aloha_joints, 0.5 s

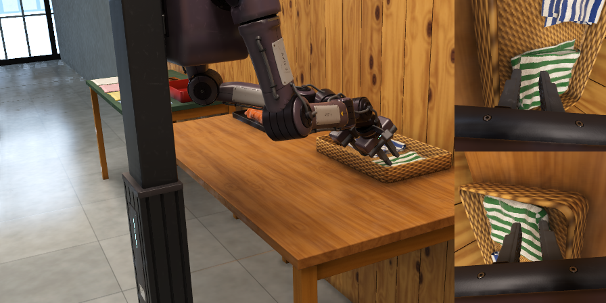R joints 9 9 -34 80 11 -48 -64, 577 -86 64, 63 4 -78, -78 1 -63, 22. L joints 9 -1 -35 75 21 -46 -75, 572 22 64, 63 -7 -77, 78 -1 63, 22. Torso joints 881. Base. Camera -443 -1265 588, 38 88 -30, 91 -41 -6
[0.154, -0.012, -0.610, 1.317, 0.361, -0.806, -1.317, 0.20, 0.152, 0.165, -0.595, 1.405, 0.199, -0.840, -1.115, 0.20, 0.881, 0.000, 0.000, 0.000]

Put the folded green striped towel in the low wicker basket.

[0.097, 0.031, -0.643, 1.525, 0.446, -0.970, -1.389, 0.36, 0.086, 0.215, -0.587, 1.617, 0.204, -1.000, -1.125, 0.37, 0.881, 0.000, 0.000, 0.000]
